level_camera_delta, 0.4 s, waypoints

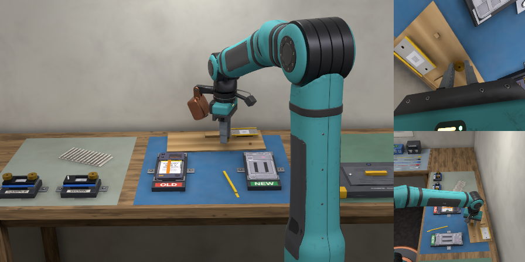R 71 662 1475, 0 100 0, -33 0 -95, 24. Camera 696, -1 40 92, 100 2 0

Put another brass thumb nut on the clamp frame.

R429442459500446500495
